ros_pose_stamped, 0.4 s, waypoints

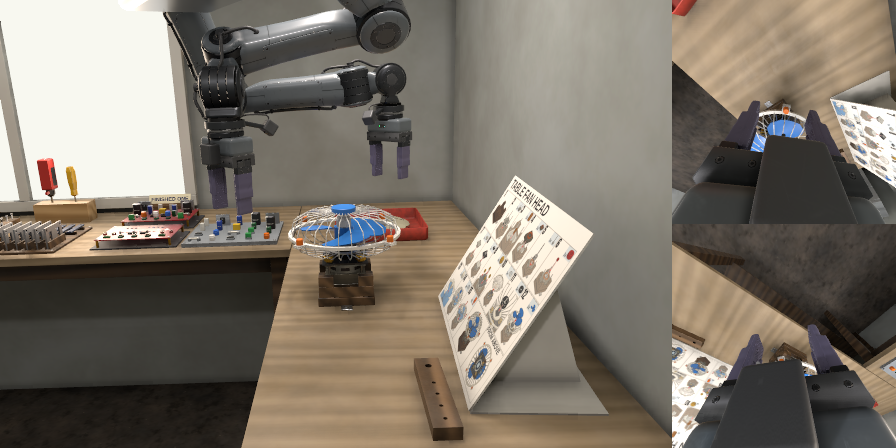R 30 -72 252, 0 0 -100, -26 97 0, 66. L 448 21 251, 0 0 -100, 26 -97 0, 66. Base. Camera -293 -1018 473, 48 84 -26, 86 -50 -4
right_pose: {position: {x: 0.0296, y: -0.0721, z: 0.2522}, orientation: {x: 0.130, y: -0.991, z: 0.000, w: 0.000}}
right_gripper: {position: 0.0660}
left_pose: {position: {x: 0.4482, y: 0.0212, z: 0.2511}, orientation: {x: 0.992, y: 0.129, z: 0.001, w: 0.002}}
left_gripper: {position: 0.0662}
base: {forward: 0.0000, left: 0.0000, turn_left: 0.000}

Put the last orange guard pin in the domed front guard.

finished: true
